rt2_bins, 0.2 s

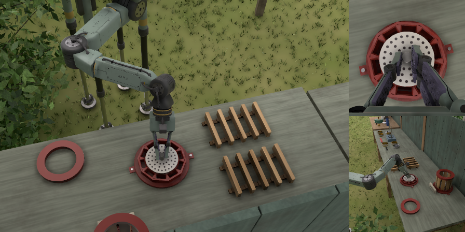R 820 -250 867, 44 -29 -85, -56 -83 0, 16. Base. Camera 1361 -658 2058, -44 37 -82, 59 81 5

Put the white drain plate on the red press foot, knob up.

0 128 128 128 128 128 128 184 128 128 128
